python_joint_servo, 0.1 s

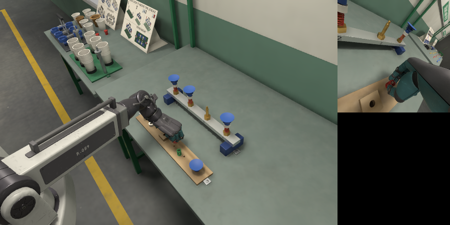R joints -37 77 25 -38 -71 87, 540 236 44, 0 0 -100, 77 -64 0, 11, tips 15 34 121, 23 60 122, 6 61 122, -9 31 78, -18 32 69. Torso joints 706. Base. Camera 396 -449 862, 14 71 -69, 94 -32 -13
arm.servo_j([-0.639, 1.348, 0.025, -0.662, -1.246, 1.514])
arm.gripper.move(0.011)
arm.move_thumb(0.015, 0.034, 0.121)
arm.move_index(0.023, 0.060, 0.122)
arm.move_middle(0.006, 0.061, 0.122)
arm.move_ring(-0.009, 0.031, 0.078)
arm.move_little(-0.018, 0.032, 0.069)
torso.move(0.706)
base.move(0.000, 0.000, 0.000)

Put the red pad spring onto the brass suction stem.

arm.servo_j([-0.640, 1.385, 0.021, -0.654, -1.276, 1.490])
arm.gripper.move(0.000)
arm.move_thumb(0.017, 0.045, 0.117)
arm.move_index(0.023, 0.055, 0.121)
arm.move_middle(0.006, 0.055, 0.120)
arm.move_ring(-0.009, 0.030, 0.074)
arm.move_little(-0.017, 0.031, 0.066)
